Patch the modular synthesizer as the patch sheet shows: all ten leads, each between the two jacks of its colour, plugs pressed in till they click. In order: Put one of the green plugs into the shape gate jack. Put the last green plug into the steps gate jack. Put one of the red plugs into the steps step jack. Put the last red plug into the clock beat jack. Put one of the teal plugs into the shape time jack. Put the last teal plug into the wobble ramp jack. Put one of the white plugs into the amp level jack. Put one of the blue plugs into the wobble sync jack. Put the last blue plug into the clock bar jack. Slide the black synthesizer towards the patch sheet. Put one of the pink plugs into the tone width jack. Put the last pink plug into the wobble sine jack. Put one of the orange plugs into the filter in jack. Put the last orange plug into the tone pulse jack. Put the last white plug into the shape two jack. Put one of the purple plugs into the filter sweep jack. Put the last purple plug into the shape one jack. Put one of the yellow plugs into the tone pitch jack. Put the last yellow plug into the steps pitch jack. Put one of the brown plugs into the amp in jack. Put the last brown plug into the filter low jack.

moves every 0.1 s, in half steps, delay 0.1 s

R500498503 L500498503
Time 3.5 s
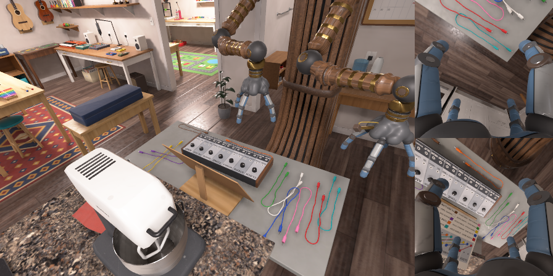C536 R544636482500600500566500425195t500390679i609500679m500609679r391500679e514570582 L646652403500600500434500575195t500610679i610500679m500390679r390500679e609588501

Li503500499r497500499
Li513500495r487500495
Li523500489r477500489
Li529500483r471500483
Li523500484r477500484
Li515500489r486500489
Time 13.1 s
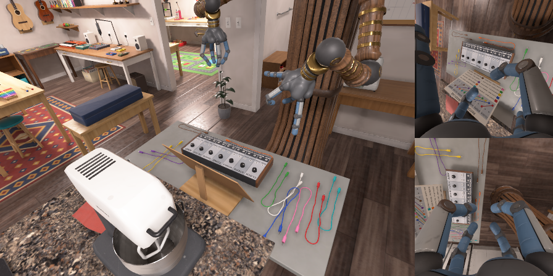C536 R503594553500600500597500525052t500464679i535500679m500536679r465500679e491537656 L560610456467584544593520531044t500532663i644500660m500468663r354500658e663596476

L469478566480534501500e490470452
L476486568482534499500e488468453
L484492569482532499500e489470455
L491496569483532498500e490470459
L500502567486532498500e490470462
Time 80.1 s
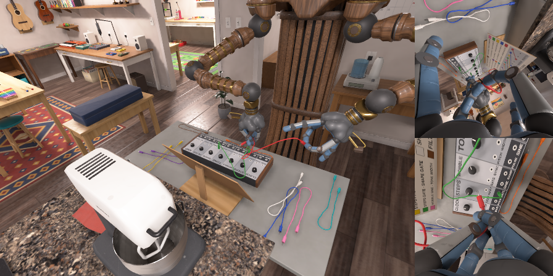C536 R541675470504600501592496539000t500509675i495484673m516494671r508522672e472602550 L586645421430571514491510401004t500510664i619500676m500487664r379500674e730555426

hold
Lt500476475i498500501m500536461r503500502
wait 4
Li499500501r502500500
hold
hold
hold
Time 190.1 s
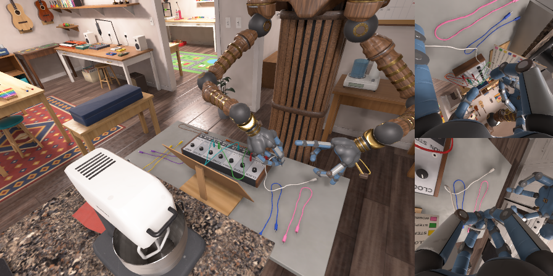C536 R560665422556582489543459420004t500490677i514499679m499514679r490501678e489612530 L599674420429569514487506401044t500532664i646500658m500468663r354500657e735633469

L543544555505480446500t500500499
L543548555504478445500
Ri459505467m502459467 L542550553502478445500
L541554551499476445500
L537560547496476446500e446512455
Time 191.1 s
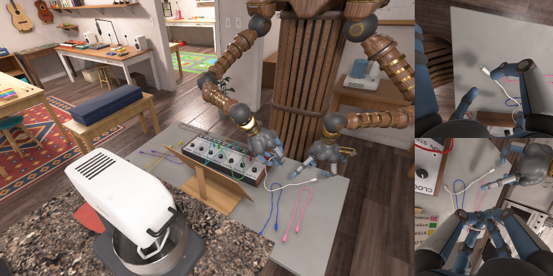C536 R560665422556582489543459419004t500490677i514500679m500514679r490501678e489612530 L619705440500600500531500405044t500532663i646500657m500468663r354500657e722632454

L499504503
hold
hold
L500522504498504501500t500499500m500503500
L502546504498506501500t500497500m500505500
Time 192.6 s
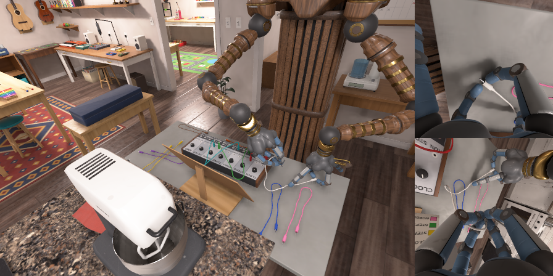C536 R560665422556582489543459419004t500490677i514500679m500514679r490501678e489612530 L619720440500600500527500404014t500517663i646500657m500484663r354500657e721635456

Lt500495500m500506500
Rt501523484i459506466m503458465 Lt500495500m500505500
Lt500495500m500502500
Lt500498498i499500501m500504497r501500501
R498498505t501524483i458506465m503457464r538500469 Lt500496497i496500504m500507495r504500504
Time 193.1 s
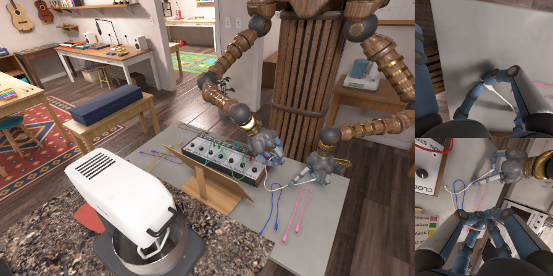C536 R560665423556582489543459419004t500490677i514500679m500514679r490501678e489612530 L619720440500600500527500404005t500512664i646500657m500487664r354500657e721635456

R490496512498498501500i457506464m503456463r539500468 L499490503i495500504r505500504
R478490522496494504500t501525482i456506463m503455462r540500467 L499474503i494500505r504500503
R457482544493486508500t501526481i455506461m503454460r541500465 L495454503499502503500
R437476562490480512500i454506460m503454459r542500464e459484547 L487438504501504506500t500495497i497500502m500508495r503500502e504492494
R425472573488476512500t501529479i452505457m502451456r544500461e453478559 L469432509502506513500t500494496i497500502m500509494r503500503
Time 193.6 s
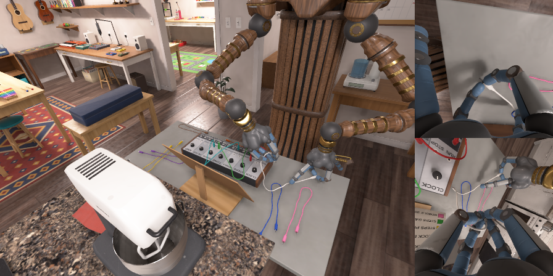C536 R551662431552585489553458426004t500490677i514500678m500514678r490501678e483611538 L618711440497600500525501403005t500512663i640500663m500488663r359500662e722633455

R418468578487474515500t501532475i449505451m502448450r548500455e453476563 L449436514502508517500m500510493r503500503
R418468578490474516500t501533473i448505448m502447447r549500452e456474564 L438442515503510519500
R418470578490472516500e459472565 L436448514504510521500t500493495i498500502m500511492r501500500
R418470578492472515500t500535470i449500451m501449451r550499450e461470566 L434450515504510521500
R417468581492472515500e464468567 L432450516501508520500t500492494i498500502m500513491r501500500
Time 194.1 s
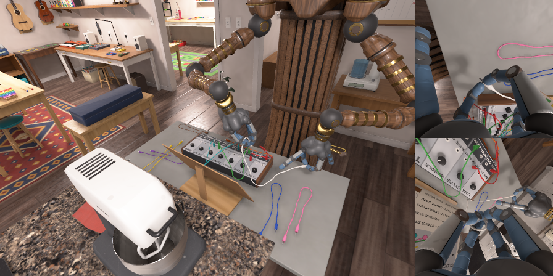C536 R528654452542590491575460447004t500491677i514499678m499514678r491501678e471604558 L601695444480598504516507402004t500512664i637500665m500488664r363500665e718634453

R417470581492472515500e468468570 L430450517501508520500t500492493i498500502m500514490r503500502
R417472581494470514500e472470570 L432452516502510521500
R419474580494470514500e477470570 L432454516502510521500t500490492i498500501m500515488
R419476580494470514500e480470572 L432454516500508522500i499500500r502500502
R418482583496470515500e484470575 L430454517500508522500m500516487r502500502
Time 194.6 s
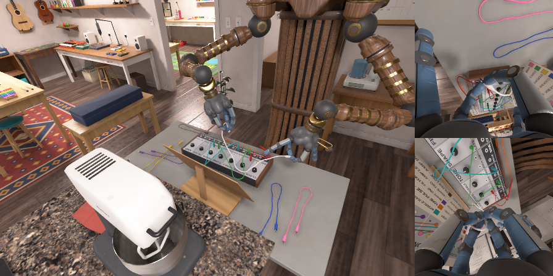C536 R505647474531595493591468473003t500491677i514498678m500514678r491500678e463596580 L580682448462592507506510401004t500512664i634500667m500488664r365500666e709638451

R421486584496472515500e488472575 L430456517500508522500t500489491i499500501m500517486r502500502
R422494586495472513500e493476580 L429456515500508522500
R423502587496470515500e497480580 L432456516499508521500t500488490i497500502m500518485r501500500
R427512587498470514500e502484577 L432456516497508521500m500519484
R431522586498470514500 L431456514498508523500
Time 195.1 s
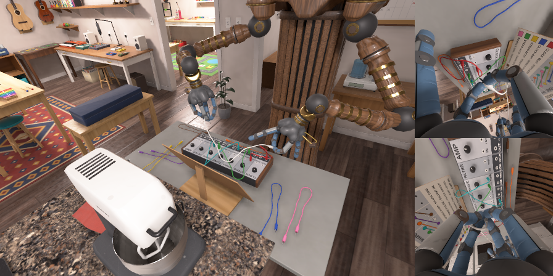C536 R483648498519598496598481501003t500491677i514497678m500514678r492500678e462591604 L560669453446584511495510401004t500512664i631500669m500488664r368500668e698641448

R439538584498470514500 L431456514498508523500t500487489i499500501m500521483r502500501
R449554581500472513500 L432456516498506523500i498500501m500521482
R455566576500472513500e521510565 L432456516498506523500t500486488m500522481r503500502
R460576573501470515500e522510558 L431456514495506522500
R468584565501470515500e522512549 L431456514495506522500t500485487i499500501m500523479r502500502
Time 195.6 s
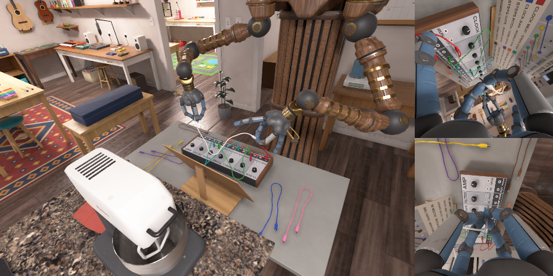C536 R467664520508600498595493529003t500491677i514497678m500514678r492500678e468593625 L539657457431572513487506401004t500512664i629500670m500488664r370500670e685643446

R473590554500472513500e520516537 L432458516498506523500
R483592533501478511500 L437460513497506521500t500484486i498500501m500524478r502500501
R496588515502488508500 L445464511496504520500i498500501m500525477
R502566504500494504500 L462472508496502515500t500483485i498500501m500526476
R503540501t500530474i453505454m493456456r545495454 L478484504498502510500r502500501
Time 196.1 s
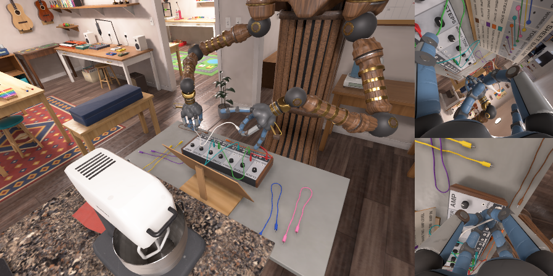C536 R462688528501600500589500545000t500495674i511494676m509507674r495506675e473600630 L522647460421560515481500402004t500512664i627500671m500488664r373500671e674644445

R504516500m491457457 L492490502t500482484i498500501m500527475
Rm491457458
Rt500494504i501506502m491505504r496493503 Lt500481483i498500501m500528473r502500501
Rt500497504i498506502m491502504r500493504 L503500501501500502500
Rr501493504 L503500501t500481482i498500501m500529471r502500501
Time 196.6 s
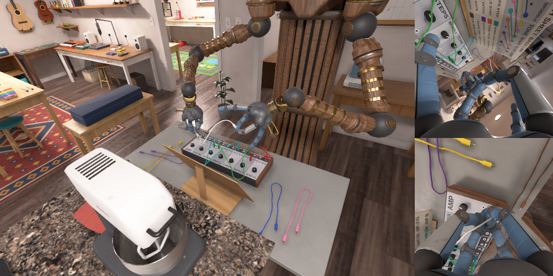C536 R463690528500600499589500545000t500492677i515494680m506509677r491505679e473601630 L521646461420558516480500402004t500512664i625500672m500488664r375500672e674644445

Rt500502502i492506499m494498502r506495502
Rt500505500i490503498m496495501r509497499 Lt500480481i498500501m500530470r502500501
Rt500507500i489503499m497493501 Lt500479481i498500501m500531469r502500501
Rt500508499i487502498m497491499
Rt500516493i475502487m497479490r524498488 Lt500479479i498500501m500532467r502500501
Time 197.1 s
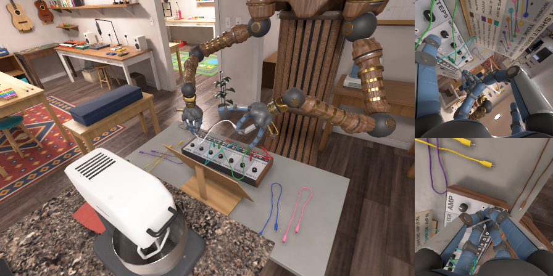C536 R463690528500600499589500545000t500491682i514498685m503510683r489502684e473601630 L521646461420558516480500402004t500512664i622500674m500488664r377500673e674644445

Rt500530478i453502466m497456469r548498467
Rt500543464i437502441m497439445r565498442 Lt500478478i498500501m500533465r503500502
Rt500544462i435502437m497437440r566497437
Rt500543463 Lt500477478i497500502m500534464r503500501
hold
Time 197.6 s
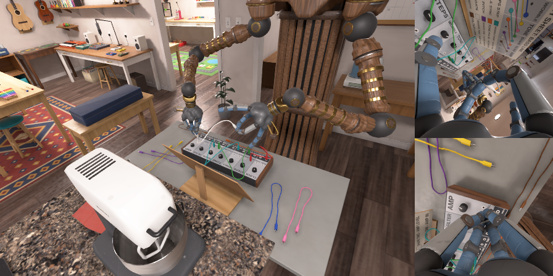C536 R463690528500600499589500545000t500494681i512497684m504507682r492503683e473601630 L521646461420558516480500402004t500512664i620500675m500488664r380500675e674644445

Ri436503438 Lt500476477i497500501m500535462r502500501
hold
Lt500476475i498500501m500536460r501500501
R503490501 L509498496
R503476501 L520498486i499500501r502500501
R503448501 L539496472
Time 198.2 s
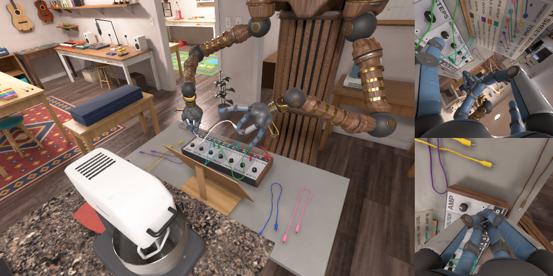C536 R463688528500600499589500545000t500494681i512497684m504507682r492503683e473600631 L522646459420558516481500402004t500512664i617500677m500488664r383500676e676644445

R504420500 L560494455
R504398498 L576494442
R505388497500502500500 L586494435
R516388492502504499500 L589492431
R531392482502504499500 L586494431
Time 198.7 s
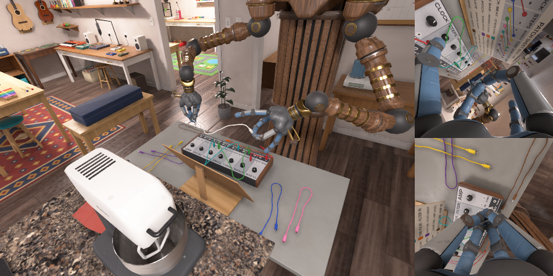C536 R464662527500600499590501544000t500494681i512497684m504507682r492503683e469588632 L542644443419557516481500402004t500512664i616500677m500488664r384500677e696640447

R553412467499504498500e475460463 L586494431
R573438455499506498500e474476444 L588494430
R591462444502506499500 L588494430
R598482440502506499500 L588494430
R601492439 L588494430
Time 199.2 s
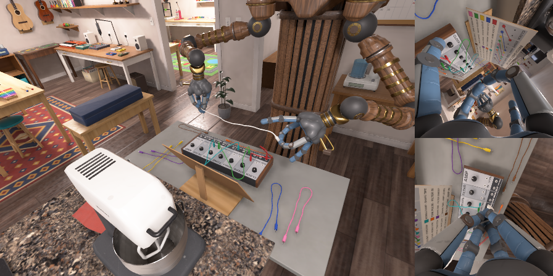C536 R484646514500600499592501539000t500494681i512497684m504507682r492503683e462583616 L566643424420557516481500402004t500512664i616500677m500488664r384500677e714635451

R602496440499504498500 L587494432
R600498441499506498500e490514394 L587494432
R600498441500506500500e491508388 L585494433
R600498441500506500500 L582494437
R600498441499506498500 L575494440
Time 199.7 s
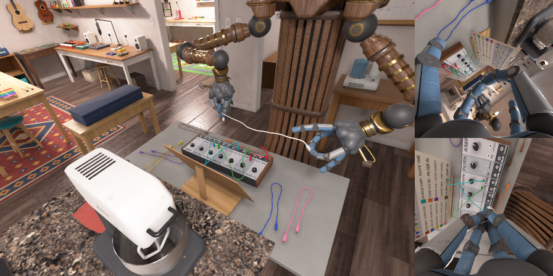C536 R512646497499600500594501534000t500494681i512497684m504507682r492503683e460587587 L590641404420557516480500402004t500512664i616500677m500488664r384500677e726630455

R599498442499504498500 L559494453e516482496
R599500442499504498500 L539496472e511484495
R599500442499506498500 L521498488
R597498443499506498500e533498383
R597500443499506498500e533462381
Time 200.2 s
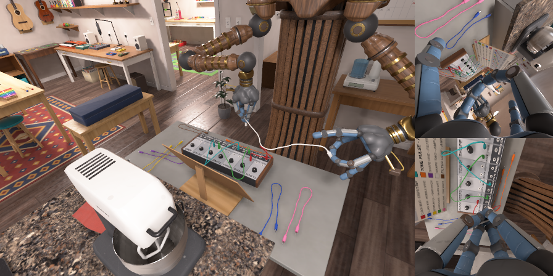C536 R540646480500600500596500529000t500494681i512497684m504507682r492503683e467589553 L599641397420557516480500402004t500512664i616500677m500488664r384500677e729627455

R597502443e542466383
R597502443497504499500e554494393
R597504443497506499500e562508400
R597508443497506499500e568508404
R597512443497506499500e572510411
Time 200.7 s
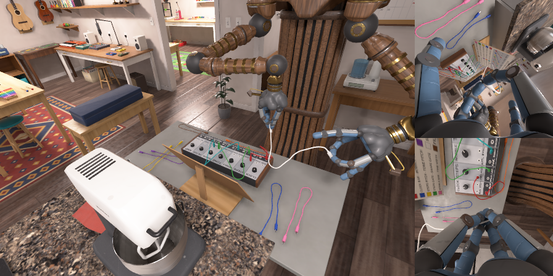C536 R567648463499600500597501524000t500494681i512497684m504507682r492503683e482585522 L599641397420557516480500402004t500512664i616500677m500488664r384500677e729627455

R595518444e577512417
R593526445499504498500e579516425
R588538448497506499500e578522437
R581552451497506499500e575530449
R565574464497506499500e564536466
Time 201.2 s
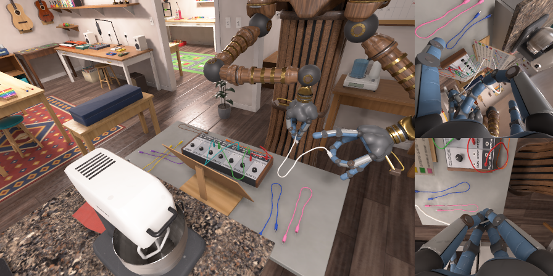C536 R593657448499600501598501519000t500494681i512497684m504507682r492503683e504590502 L599641396420557516480500402004t500512664i616500677m500488664r384500677e729627455

R541594475497506499500e547546486
R518606487497504499500e531552500
R503612492496504497500e519554511
R496614493496506497500
R491614491497506499500
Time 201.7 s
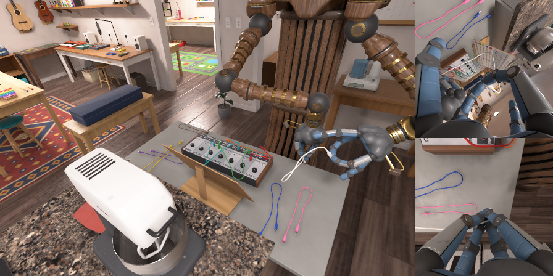C536 R599686442500600500599500514000t500494680i512497684m504507682r492504683e514603502 L599641397420557516480500402004t500512664i616500677m500488664r384500677e729627455

R487608487e523562520
R483600484497502499500
R482578487
R485550492
R490526498
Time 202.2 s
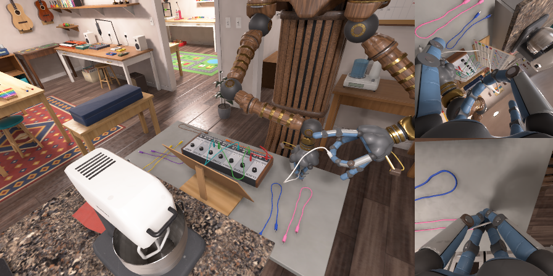C536 R596710438500600500599500512000t500494680i512497684m504507682r492504683e519615505 L599641397420557516480500402004t500512664i616500677m500488664r384500677e729627455

R496510502498500501500
hold
hold
hold
hold
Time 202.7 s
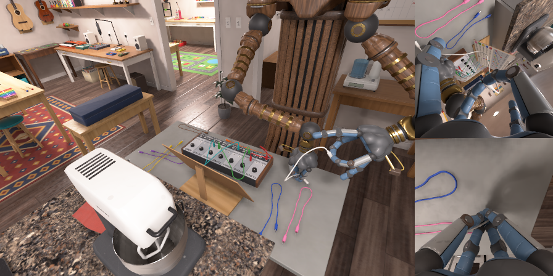C536 R596711438500600500599500512000t500494680i512497684m504507682r492504683e520616506 L599641397420557516480500402004t500512664i616500677m500488664r384500677e729627455

hold
Rt500542464i437503440m496439441r564496439
Rt500529475i450503456m496453460r549496459
Rt500502492i484503483m496486484r518496483
Rt500475499i518503495m496522497r479497498
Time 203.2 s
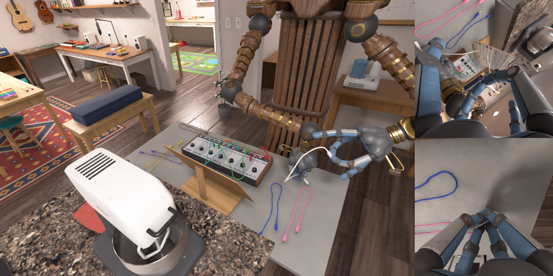C536 R596711438500600500599500512000t500492679i513496683m504506681r492502683e519616506 L599641397420557516480500402004t500512664i616500677m500488664r384500677e729627455

Rt500475500i527504498m496532500r473498498
Rt500477501i522504499m496528501r473499499
Rt500488501r483500500
R499498503t500495500r493500499
hold
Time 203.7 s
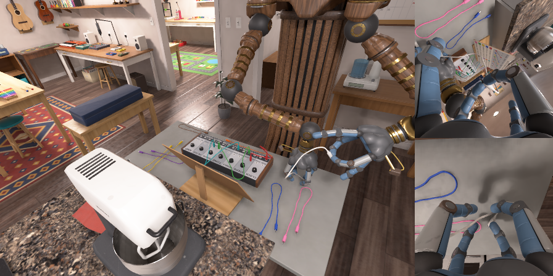C536 R596711438500600500599500512050t500465679i536500679m500535679r465500679e519616506 L599641397420557516480500402004t500512664i616500677m500488664r384500677e729627455

hold
hold
hold
hold
R499494503
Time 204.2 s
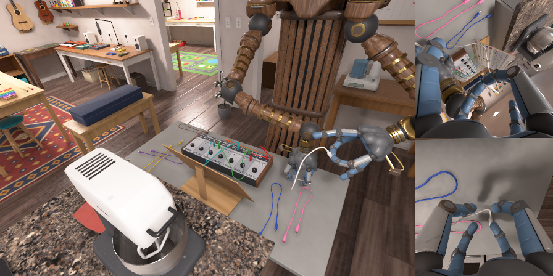C536 R596711438500600500599500512052t500464679i536500679m500535679r464500679e519616506 L599641397420557516480500402004t500512664i616500677m500488664r384500677e729627455

R499490503
hold
R499496503
hold
hold
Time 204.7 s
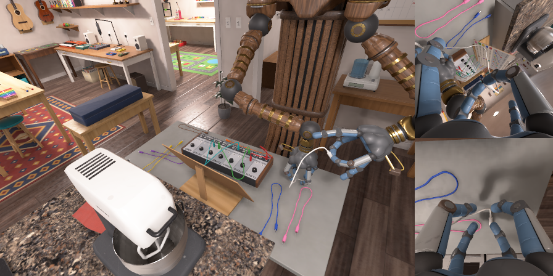C536 R596710438500600500599500512052t500464679i536500679m500535679r464500679e519616506 L599641397420557516480500402004t500512664i616500677m500488664r384500677e729627455

hold
hold
hold
hold
hold
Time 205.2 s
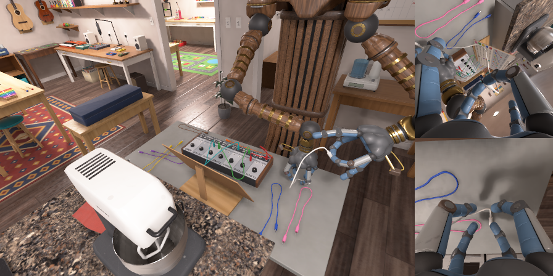C536 R596710438500600500599500512052t500464679i536500679m500535679r464500679e519616506 L599641397420557516480500402004t500512664i616500677m500488664r384500677e729627455

R501484502 L498500505
R501464502 L495502509500502500500
R500436504499506498500 L493510517499506498500
R498412510497516495500e470472502 L489518523499510498500
R497396517495528489500 L486520527499510498500t500476476i499500500m500536459
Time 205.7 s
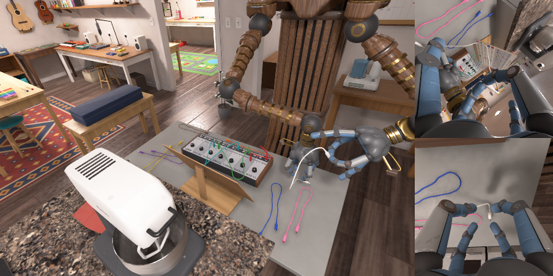C536 R596697439502600498600498506052t500464679i536500679m500535679r464500679e514611506 L598644399421558519476500403004t500512664i616500677m500488664r384500677e728628455

R497390526493538486500 L485522528499510498500
R497388535494542483500 L483524529499510498500
R497388539496544482500e456496533 L486524529499512498500
R498388541497544481500 L487524529499512498500
R498390541497542481500 L486524527500510500500e488504495
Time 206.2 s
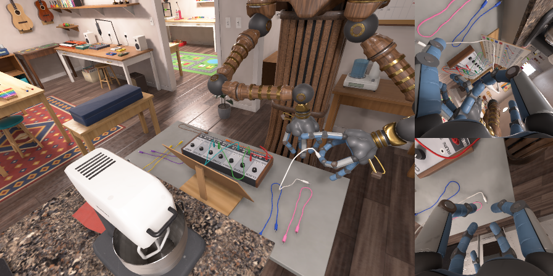C536 R595666447515598488593482468052t500464679i536500679m500535679r464500679e501610515 L594651407424559527466500406004t500512664i615500677m500488664r384500677e725631455

R496392542499542480500 L485524528500510500500
R494390541501542479500 L485524528500512500500
R485390537502542477500e473498527 L486524527500512500500
R472392529502542477500 L487524529499510498500
R451402513504540476500 L486524529499510498500
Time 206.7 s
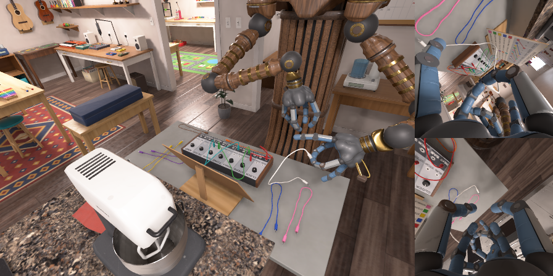C536 R592636456527594479568466435052t500464679i536500679m500535679r464500679e493611524 L590658414427559535457500410004t500512664i615500677m500488664r384500677e722633454

R433418495505540475500 L486524529500512500500
R415448473505540475500 L486526527501512502500
R402480455505540475500 L485526528501510502500
R400506447506538472500e485536561 L485524528500510500500e485504492
R413526450506536472500e494542556 L486524527500512500500e484502490
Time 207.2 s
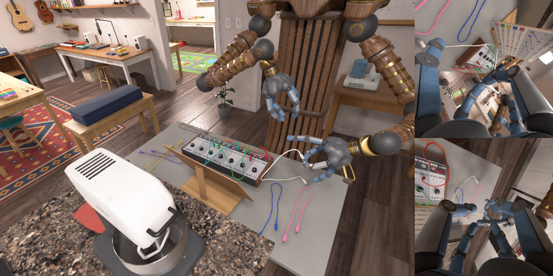C536 R569625447540587471529458414052t500464679i536500679m500535679r464500679e486616539 L586666422431558543447500415004t500512664i615500677m500488664r384500677e718636454

R455554464506534477500 L488522526501510502500e483504493
R499572476505528479500 L488520526501508502500e483506497
R520560486503516487500 L494514519500506500500e487506495
R521540492 L496506511500504500500
R523540488 L498502505
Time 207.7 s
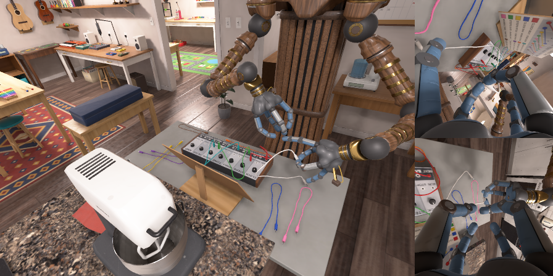C536 R566639440547582466505460409052t500464679i536500679m500535679r464500679e492629546 L584671427434557548441500419004t500512664i615500677m500488664r384500677e715637454

R529554481
R539566476
R545574473
R541572475e532520488
R536562478e525514488
